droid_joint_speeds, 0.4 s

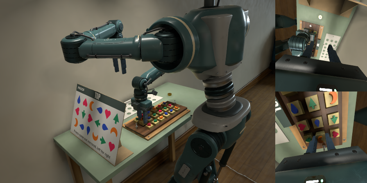R joints 58 -5 -99 81 -121 80 3, 320 115 52, 0 1 -100, -100 2 0, 28. L joints 93 42 -85 112 95 -96 -21, 411 148 321, 0 1 -100, 100 -2 0, 46. Torso joints 458. Base. Camera -374 764 628, 68 -62 -40, -70 -71 -9

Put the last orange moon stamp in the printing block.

[-0.05, -0.01, -0.03, -0.09, -0.02, -0.08, -0.05, 0.76, 0.00, 0.00, 0.00, 0.00, 0.00, 0.00, 0.00, 0.58, 0.000, 0.000, 0.000, 0.000]
